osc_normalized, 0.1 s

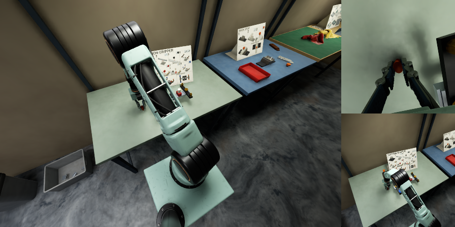R 564 49 35, 0 0 -100, -5 -100 0, 19. Base. Head -27 55. Camera -16 102 719, 51 -26 -82, -46 -89 0

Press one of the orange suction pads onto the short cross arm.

[0.000, 0.000, 0.000, 0.000, 0.000, 0.000, 0.99, 0.000, 0.000, 0.000, 0.000, 0.000]
